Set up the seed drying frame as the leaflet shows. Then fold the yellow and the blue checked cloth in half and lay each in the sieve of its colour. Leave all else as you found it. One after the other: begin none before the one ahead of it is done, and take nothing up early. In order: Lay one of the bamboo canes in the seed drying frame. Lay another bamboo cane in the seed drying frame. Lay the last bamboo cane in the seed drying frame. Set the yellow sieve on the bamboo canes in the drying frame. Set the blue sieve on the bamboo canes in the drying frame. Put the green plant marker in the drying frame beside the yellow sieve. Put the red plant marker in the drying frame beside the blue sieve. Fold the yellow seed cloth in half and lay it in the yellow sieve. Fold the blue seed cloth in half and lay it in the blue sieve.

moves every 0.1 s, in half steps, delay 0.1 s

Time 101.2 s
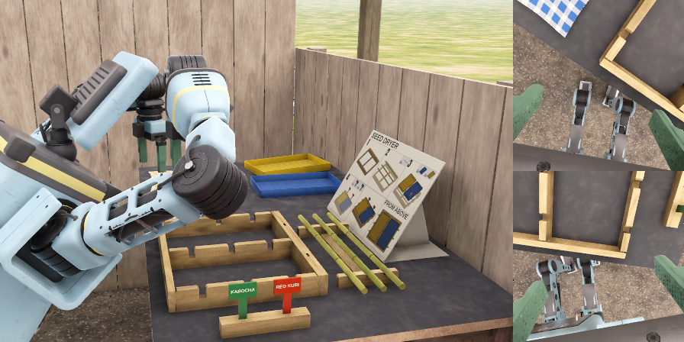C516 R462581521499600500557500418110e480564457 L428598600499600500556500417110e372562650

hold
R500496500 L500496500e504508504
R499484499e499486499 L500484500e519518506
R499470499e496470499 L499470499e524516506
R499456499e494458497 L499458499e524506500
R500448500501500499500e492452500 L500448500501500499500e522496496
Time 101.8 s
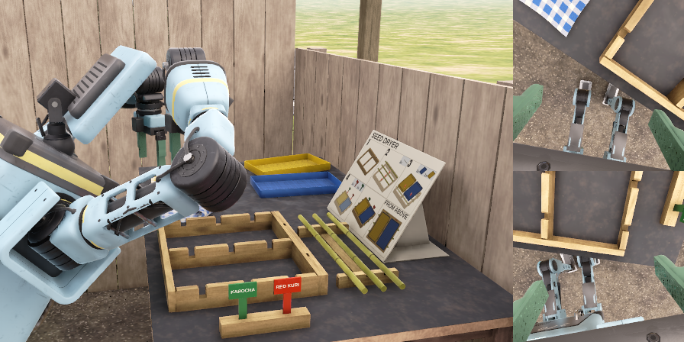C516 R462576521499600500557500418110e479560456 L428594600500600500556500417110e375564651

R500446500e492452500 L500446500e519490493
R500454500e493456499 L500452500e514484494
R500460500e493458499 L500458500e510480495
R500462500e494460500 L500462500e507478495
R500460500e494460500 L500462500e503472494
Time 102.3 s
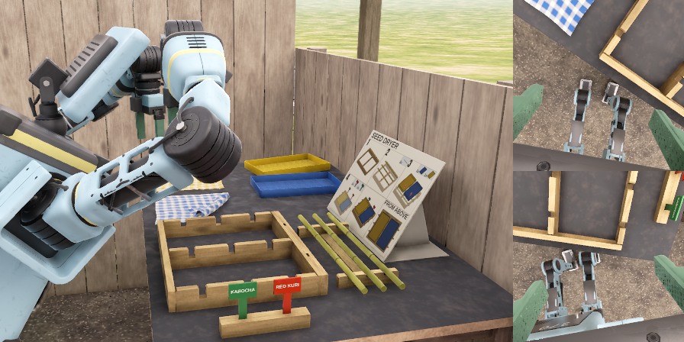C516 R462563521500600500557500418110e477548456 L428580600501600500556500417110e380561650

R500462500e494460500 L500462500e498466496
R500462500e496460499 L500462500e496462496
R500460500e496458499 L500460500e496460496
R501460501e496458499 L501462501e496460496
R501470501e496460496 L501470501499500501500e494464497
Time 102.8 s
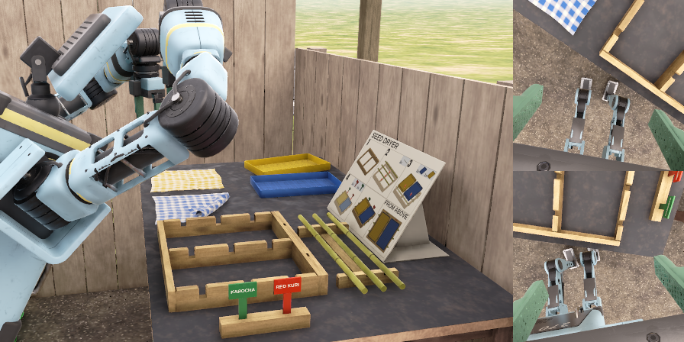C516 R462554521500600500557500418110e476537456 L428571600500600500556500417110e380552648

R501486501499500501500e497476497 L501486501e497476500
Le500496500
hold
L500498500
R500498500
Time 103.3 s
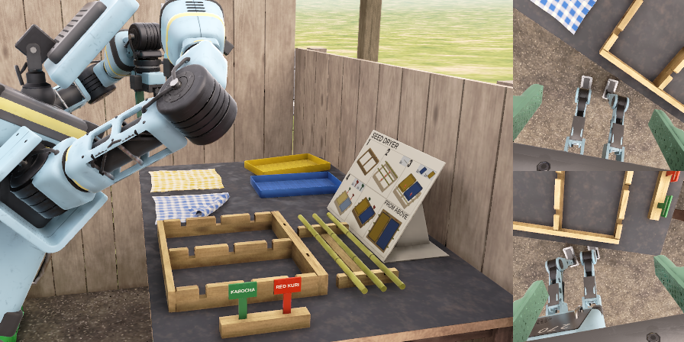C516 R462550521499600500557500418110e476532455 L428567600500600500556500417110e379547648

hold
R504502501500502500500
R510508504500506500500
R520520510501514499494
R533534517501524499500
R543546520504532498490
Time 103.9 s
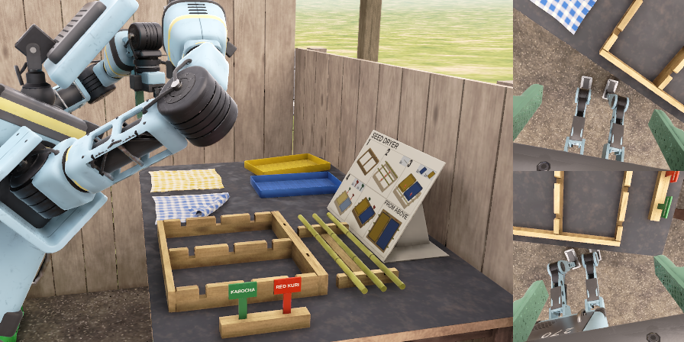C516 R464551522499600500554500416110e476533455 L428567600500600500556500417110e379547648

R551550524504534498500
R554554524504536498495
R554554524504536498500e508518500
R552552523504536498495e507514501
R552552526503536497500
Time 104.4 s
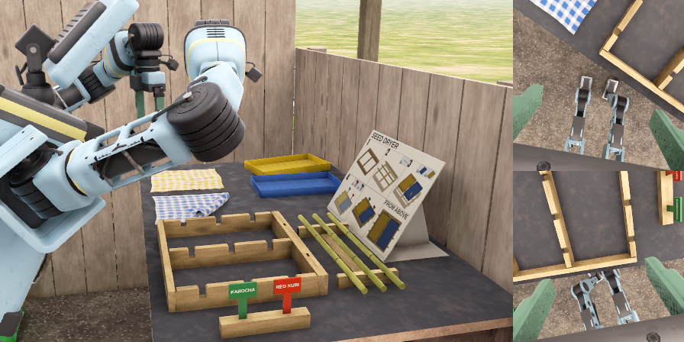C516 R478565529501600503524503403093e479539456 L428567600500600500556500417110e379547648

R552554526503536497494
R554554524506536497500
R554552524506536497495
R552552523506536497500
R552554526503536497495
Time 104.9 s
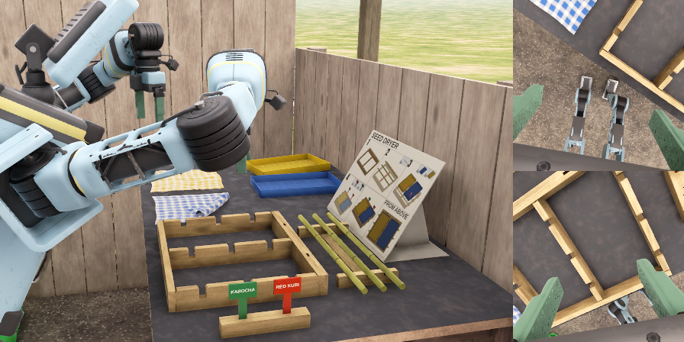C516 R492580535504600505490506401077e482544459 L428567600500600500556500417110e379547648

R552554526503536497500e508512521
R554554524504536498494e508512524
R552552523506536497500e508514521
R552552523506536497495
R552552523504536496500
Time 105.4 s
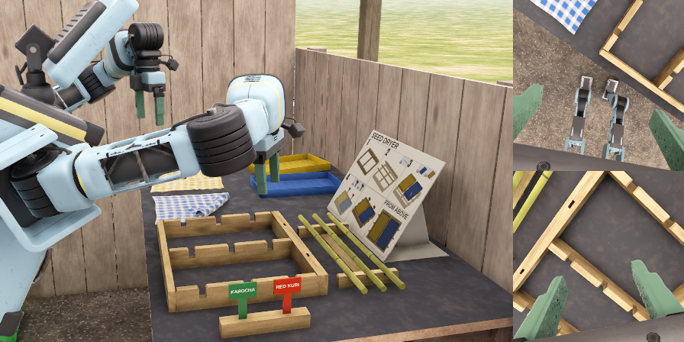C516 R506594542507600507457509410066e485549464 L428567600500600500556500417110e379547648

R552554523503536497495
R552552526504536498500
R554552524504536498494
R552554523504536498500
R551554524504536496495
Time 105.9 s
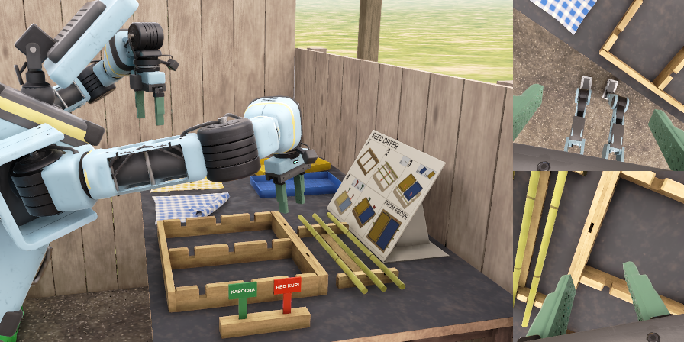C516 R521608549511599506430512430051e487555473 L428567600500600500556500417110e379547648

R551554524504536496500
R552552523506536497495
R552552523504536498500
R551550522503534497495
R546548520503532497500
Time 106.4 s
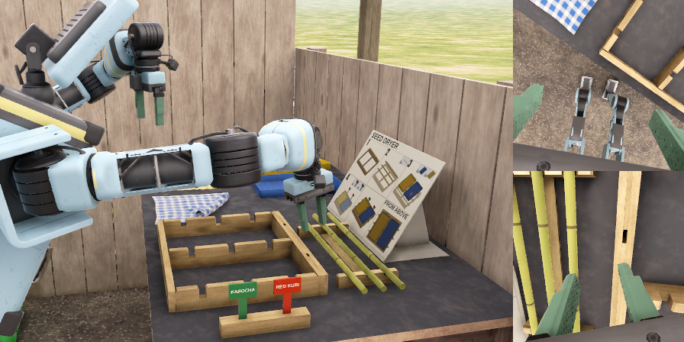C516 R533621554515599506412515455041e488562486 L428567600500600500556500417110e379547648

R538540518503526497500
R526526513503518497500
R513512506501510499500
R504506501
hold
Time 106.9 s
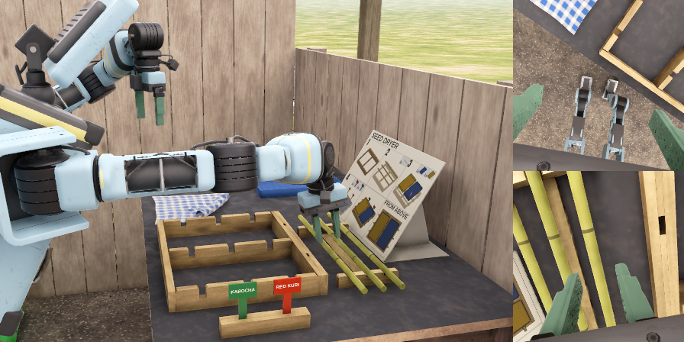C516 R544632559517598504404517478036e487569497 L428567600500600500556500417110e379547648

hold
hold
R504510504
R506526508
R508542510
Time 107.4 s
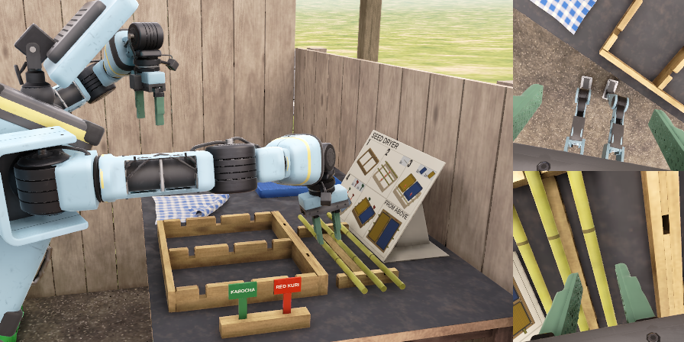C516 R544633560517598504404517478036e487569498 L428567600500600500556500417110e379547648

R510548509
R507542507
R506530503501500499488
R504516501
R503508500500500500474
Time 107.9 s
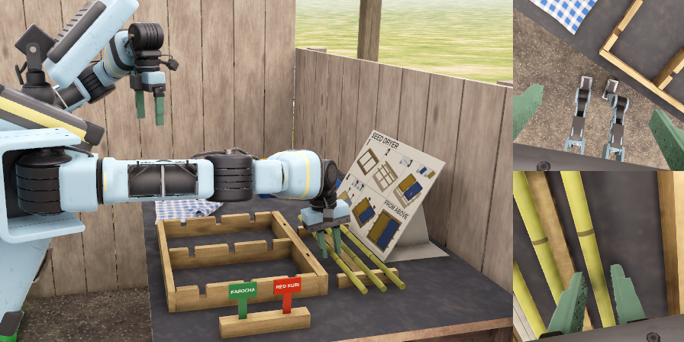C516 R546643561517598504404518478026e485576503 L428567600500600500556500417110e379547648

hold
R500502500
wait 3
R500490500
R499474501
R494448500
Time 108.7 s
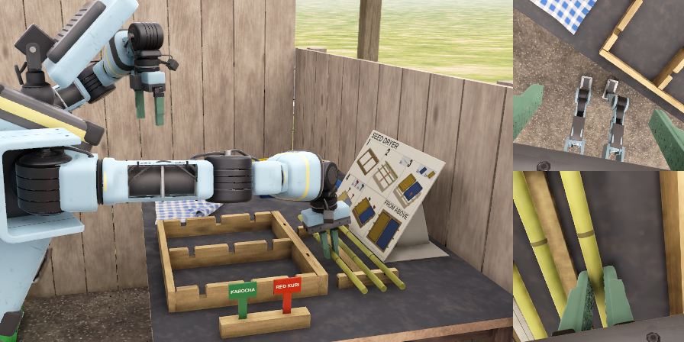C516 R546643561517598504404518478013e485576504 L428567600500600500556500417110e379547648

R484430497501500501500
R459434492500500503500e512444451
R430452488499500504500e513450438
R409476485499500507500e511466434
R401492484
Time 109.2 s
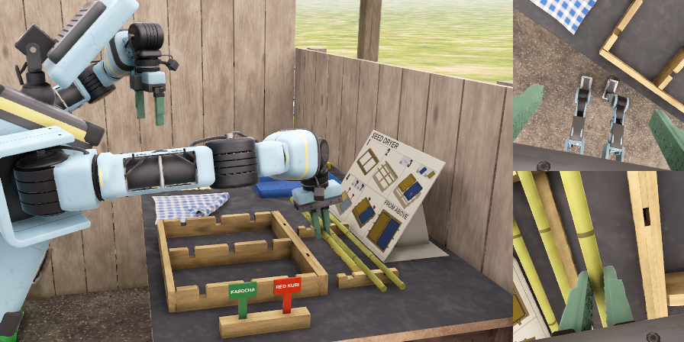C516 R540630560517599504404517478013e487565494 L428567600500600500556500417110e379547648

R397502482499500507500
R396502484499500507500
R396504484499500507500
R396504484499500507500
R393504484499500507500e499488477
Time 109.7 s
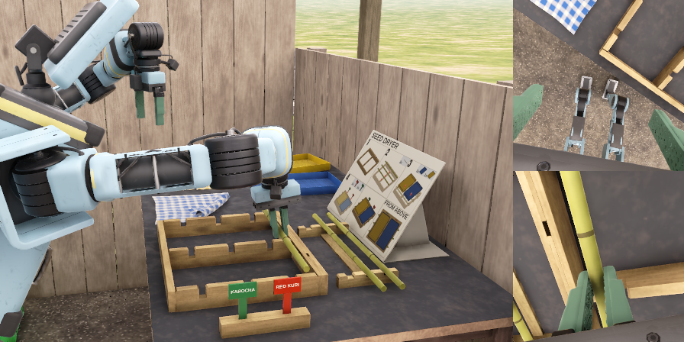C516 R510628555511599503403511478013e488561480 L428567600500600500556500417110e379547648

R393504484499500507500
R396502484499500507500
R396502484498500509500
R396502484499500507500
R396504484499500507500e502496504
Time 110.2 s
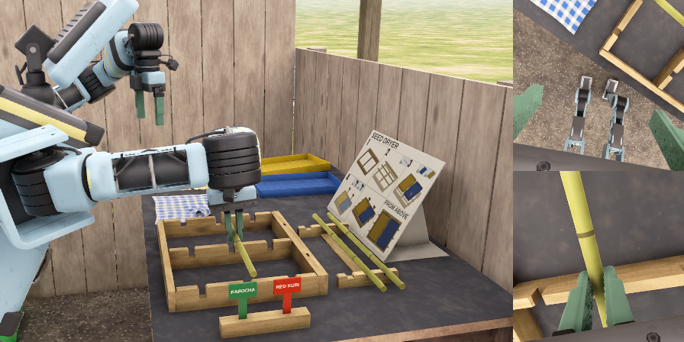C516 R482629551505600501403505477013e488559475 L428567600500600500556500417110e379547648

R404510486499500507500e501496514
R417516487e501500517
R449524491499500504500
R479526497
R494518500
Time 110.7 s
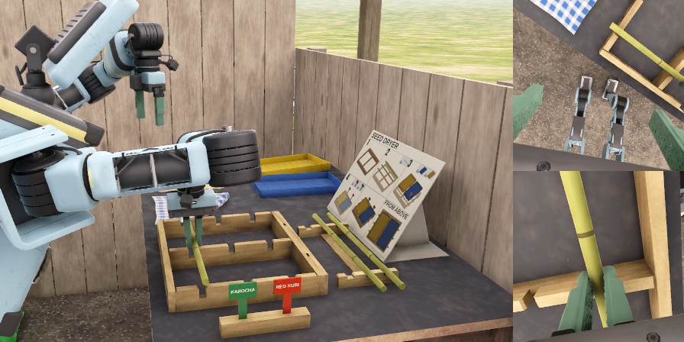C516 R460632547501600500403501478013e488559478 L428567600500600500556500417110e379547648

hold
hold
hold
R503512500
R504524501500498500500
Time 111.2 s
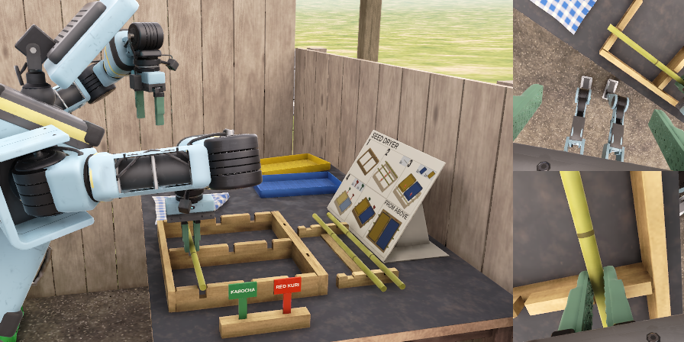C516 R459635547500600500403500478013e488561478 L428567600500600500556500417110e379547648

R503530500
R501530501
R500528500
R500522500
R501514499
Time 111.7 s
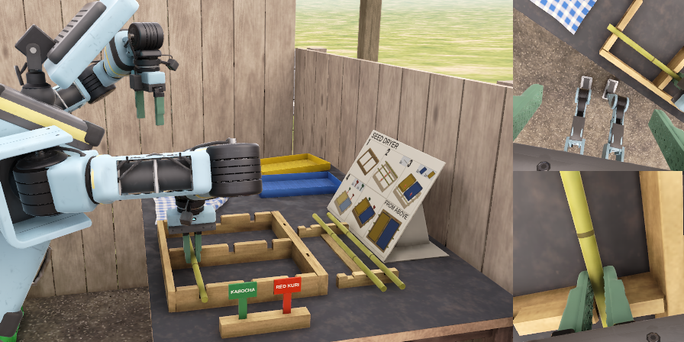C516 R460642547500600500403500477013e489565480 L428567600500600500556500417110e379547648

R500506500500500500521
hold
hold
hold
hold
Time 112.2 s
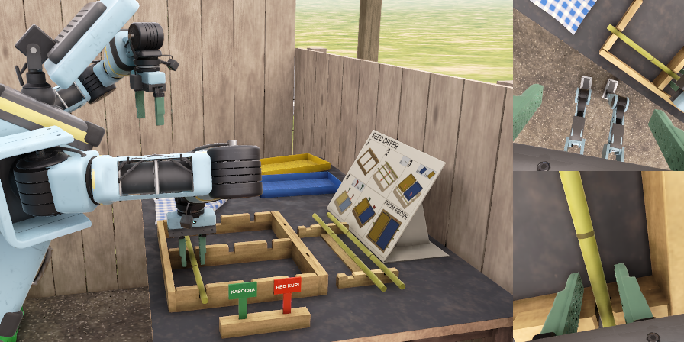C516 R460644547500600499403500477034e489566480 L428567600500600500556500417110e379547648

hold
R500486500
R504468501
R519446503500500497500e498466487
R540434507503500494500e495456485
R573450512502500489500
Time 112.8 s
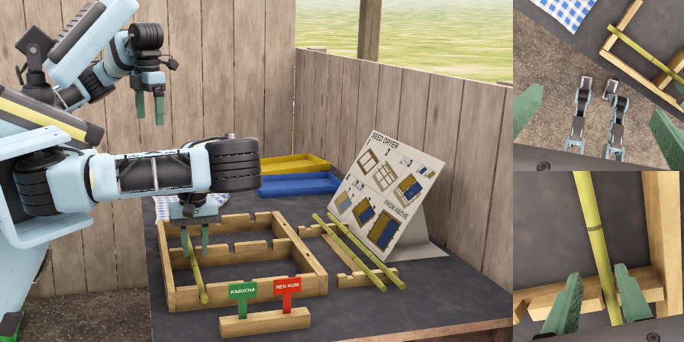C516 R461637547501600500403501477034e489562478 L428567600500600500556500417110e379547648

R598476514502500486500
R613496516503500484500
R614502517505500483500
R614504517503500481500
R614504517503500481500e500502508
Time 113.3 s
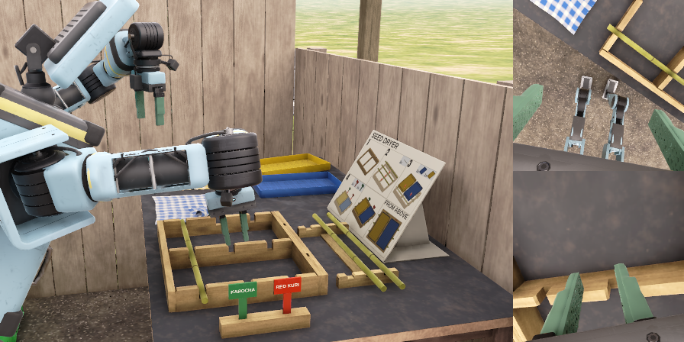C516 R489631551515599504404515478034e488559475 L428567600500600500556500417110e379547648

R613504518503500481500e501498514
R613504518503500481500
R614504520505500483500
R616502518505500483500
R613504518503498481500
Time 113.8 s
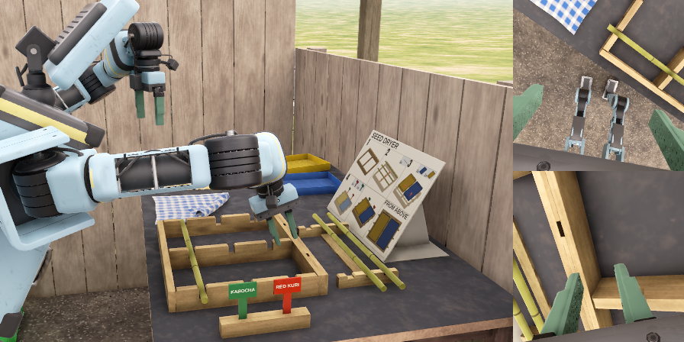C516 R520632556530595507407531479034e488561479 L428567600500600500556500417110e379547648

R610504519503500481500
R604502519505500483500
R596502516505500483500
R571502511504498487500
R544502508
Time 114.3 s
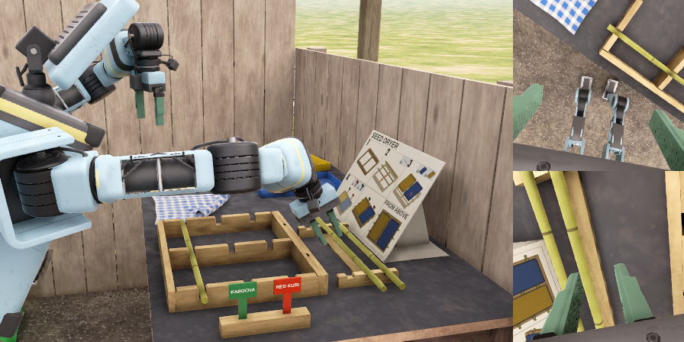C516 R546632560543590509412544480034e488566488 L428567600500600500556500417110e379547648

R522502506501500496500
hold
hold
hold
R506512503
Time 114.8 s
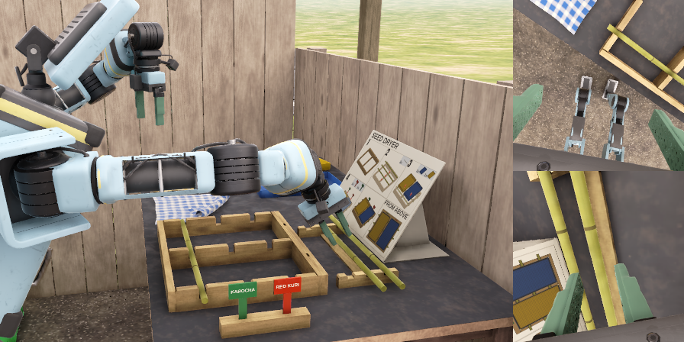C516 R552632561546588511414547480034e488568491 L428567600500600500556500417110e379547648

R513528506500502500500
R519542509
R522548512501502501500
R520542507
R514530505500500500490
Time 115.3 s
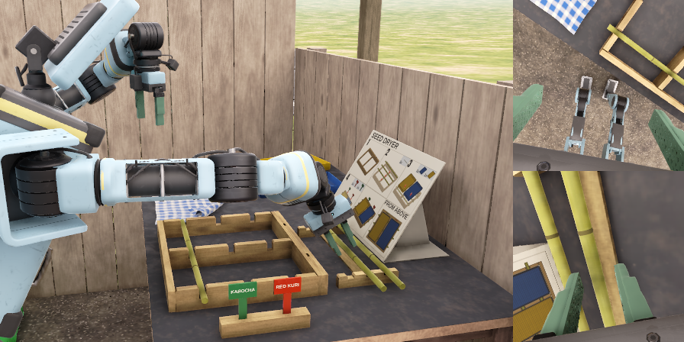C516 R556641563546588510414547481034e487574496 L428567600500600500556500417110e379547648

R509516502
R504506501500500500471
hold
R500502500
hold
